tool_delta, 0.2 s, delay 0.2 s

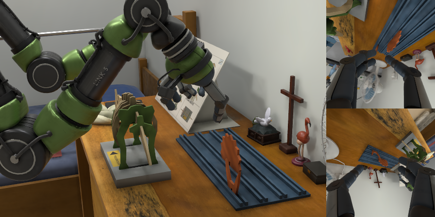R 50 295 872, 10 86 51, -84 -20 50, 79, tips 0 -49 146, 12 48 147, -12 47 147. L 75 375 1252, 18 83 -52, 81 17 56, 19, tips 0 19 146, 12 -18 146, -12 -18 147. Base. Camera 593, -1 32 95, 100 4 0

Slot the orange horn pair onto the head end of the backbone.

R500500500500500500501t500500500i500500500m500500500 L447494590503500516501t500500500i500500501m500500500 B500500500
